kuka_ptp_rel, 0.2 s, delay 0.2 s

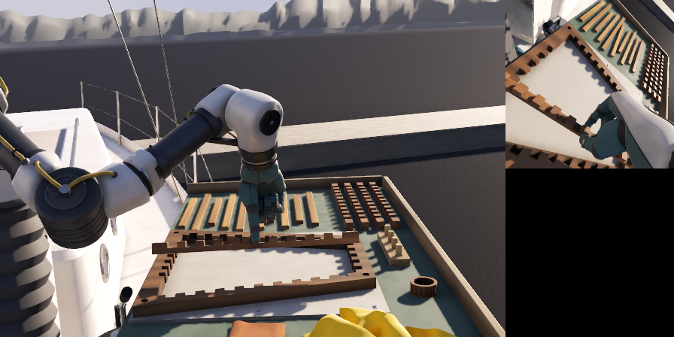R joints 23 50 98 69 -103 -46, 428 -440 92, -13 -24 -96, 52 81 -28, 4, tips 15 33 124, 16 59 125, 6 45 63, -10 43 56, -22 41 51. Torso joints 391. Base. Camera -106 -1374 448, 49 85 -21, 86 -51 -5

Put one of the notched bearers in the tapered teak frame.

PTP_REL {A1 -0.12, A2 0.05, A3 0.45, A4 0.03, A5 -0.03, A6 0.34}
GRIP(0.0)
SET_base({forward 0.3, left -0.3, turn_left 0.03})
